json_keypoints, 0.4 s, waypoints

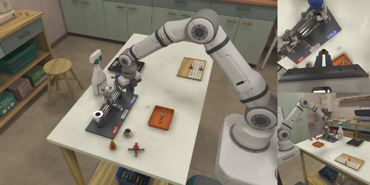R 645 -64 123, 0 -1 -100, -56 -83 0, 9. Base. Camera 279 728 900, 28 -70 -66, -93 -36 -1
{"arm": {"points": [644.4, -63.1, 243.5, 652.7, -51.8, 123.4, 636.4, -75.9, 123.5]}, "base": [0.0, 0.0, 0.000]}

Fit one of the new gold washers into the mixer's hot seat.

{"arm": {"points": [723.6, 61.7, 260.2, 729.6, 73.9, 140.2, 719.9, 49.5, 140.1]}}
